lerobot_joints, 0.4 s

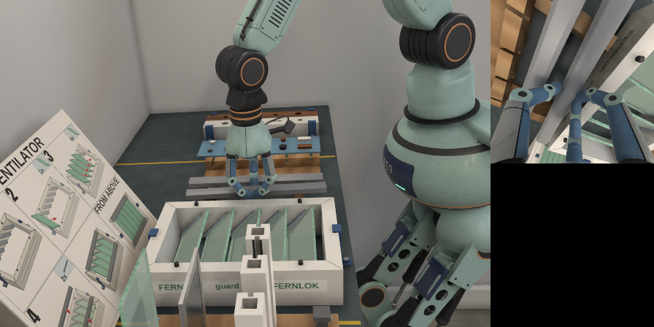R joints -17 26 108 -4 38 -53, 434 135 74, -1 0 -100, 30 95 0, 20, tips 0 -27 146, 8 11 141, -7 11 143. Torso joints 265. Base. Camera 617 1056 586, -17 -89 -43, -97 22 -8
{"j1.pos": -16.5, "j2.pos": 26.4, "j3.pos": 108.0, "j4.pos": -3.7, "j5.pos": 38.0, "j6.pos": -52.9, "grip.pos": 14, "thumb_x.pos": 0.0, "thumb_y.pos": -27.1, "thumb_z.pos": 146.3, "index_x.pos": 7.5, "index_y.pos": 10.7, "index_z.pos": 141.1, "middle_x.pos": -6.7, "middle_y.pos": 11.2, "middle_z.pos": 142.6, "t1.pos": 265.0, "forward.pos": 0.0, "left.pos": 0.0, "turn_left.pos": 0.0}

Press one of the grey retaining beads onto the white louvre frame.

{"j1.pos": -19.2, "j2.pos": 26.5, "j3.pos": 102.0, "j4.pos": -6.3, "j5.pos": 45.9, "j6.pos": -47.2, "grip.pos": 3, "thumb_x.pos": 0.0, "thumb_y.pos": -1.1, "thumb_z.pos": 133.3, "index_x.pos": 5.6, "index_y.pos": -6.4, "index_z.pos": 136.1, "middle_x.pos": 0.4, "middle_y.pos": -10.8, "middle_z.pos": 131.5, "t1.pos": 265.0, "forward.pos": 0.1, "left.pos": 0.1, "turn_left.pos": 0.0}
